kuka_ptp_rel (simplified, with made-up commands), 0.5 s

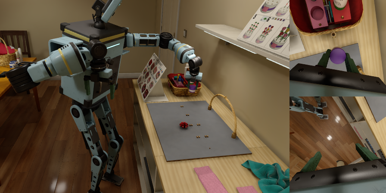R joints 97 81 -62 132 -75 107 -47, 297 -364 1140, 0 0 -100, 99 17 0, 110. L joints 104 41 -112 72 86 -81 -49, 551 387 946, -3 26 -97, 99 14 0, 45. Torso joints 500. Base. Camera 866 -1081 1576, -39 81 -44, 90 44 3

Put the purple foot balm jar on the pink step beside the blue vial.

R: PTP_REL {A1 0.19, A2 0.09, A3 0.17, A4 0.04, A5 0.15, A6 0.10, A7 -0.01}
L: PTP_REL {A1 7.46, A2 20.89, A3 -1.06, A4 21.27, A5 -5.01, A6 -3.30, A7 -3.93}
L: GRIP(43.2)
SET_torso({t1 -0.8})
